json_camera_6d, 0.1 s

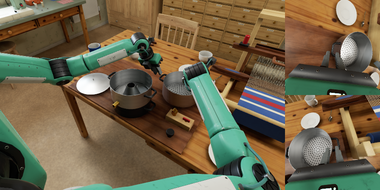R 265 -29 804, 36 21 91, 81 41 -42, 19. L 81 -121 922, 45 53 72, 77 17 -61, 20. Base. Camera 661, 0 -73 -68
{"right": {"position": [0.265, -0.029, 0.804], "rotation": [0.461, -0.887, 0.021, 0.809, 0.410, -0.420], "gripper": 0.019}, "left": {"position": [0.081, -0.121, 0.922], "rotation": [0.449, -0.829, 0.334, 0.772, 0.172, -0.612], "gripper": 0.020}, "base": [0.000, 0.000, 0.000]}

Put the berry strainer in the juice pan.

{"right": {"position": [0.264, -0.030, 0.805], "rotation": [0.461, -0.887, 0.021, 0.809, 0.410, -0.420], "gripper": 0.019}, "left": {"position": [0.080, -0.121, 0.923], "rotation": [0.449, -0.829, 0.334, 0.772, 0.171, -0.612], "gripper": 0.020}, "base": [0.000, 0.000, 0.000]}
